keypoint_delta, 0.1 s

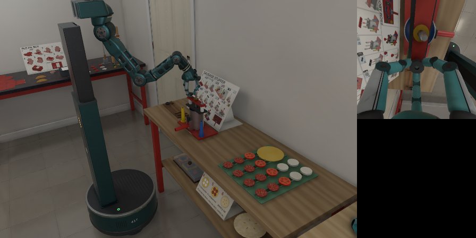R 41 682 1649, 1 100 0, -100 1 -9, 28, tips 0 -22 152, 20 12 151, -19 11 152. Base. Camera 906, -2 46 89, 100 5 0

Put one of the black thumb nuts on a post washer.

R502505501484501498511500500 B500500500
